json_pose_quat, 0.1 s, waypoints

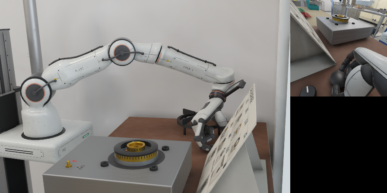R 731 107 6, 33 -29 -90, -67 -74 -1, 26, tips 23 34 157, 23 102 160, 9 62 96, -14 57 86, -30 57 78. Base. Camera 950 -1118 514, -36 90 -24, 93 36 -4
{"arm": {"position": [0.731, 0.107, 0.006], "rotation": [0.080, 0.908, -0.352, 0.213], "gripper": 0.026, "thumb": [0.023, 0.034, 0.157], "index": [0.023, 0.102, 0.160], "middle": [0.009, 0.062, 0.096], "ring": [-0.014, 0.057, 0.086], "little": [-0.030, 0.057, 0.078]}, "base": [0.000, 0.000, 0.000]}

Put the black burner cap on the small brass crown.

{"arm": {"position": [0.731, 0.107, 0.018], "rotation": [0.081, 0.909, -0.351, 0.208], "gripper": 0.011, "thumb": [0.024, 0.053, 0.152], "index": [0.026, 0.081, 0.153], "middle": [0.009, 0.062, 0.091], "ring": [-0.014, 0.059, 0.081], "little": [-0.030, 0.059, 0.074]}, "base": [0.000, 0.001, -0.001]}
